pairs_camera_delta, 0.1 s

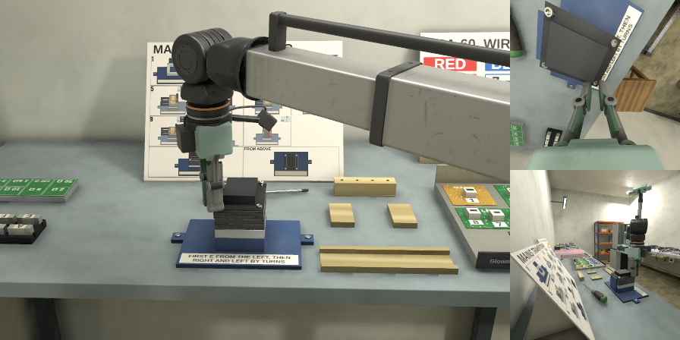R -67 46 876, 2 91 41, 36 37 -85, 12. Base. Camera 505, -2 -91 -41

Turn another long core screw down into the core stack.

position x=+4 y=+2 z=-5 rotation rx=-0.7 ry=-35.3 rz=-16.0 grip=+11
